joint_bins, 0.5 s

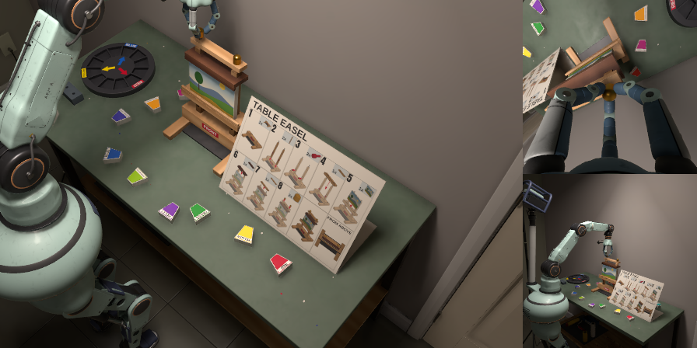R joints -1 32 61 -2 88 -29, 566 -5 347, -11 -4 -99, 86 49 -12, 16, tips 0 -16 146, 13 7 146, -15 8 146. Torso joints 308. Base. Camera -181 -908 1304, 43 39 -81, 67 -74 0

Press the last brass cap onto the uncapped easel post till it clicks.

127 131 130 126 127 129 1 128 128 128 128 128 128 128 128 128 128 128 128 128
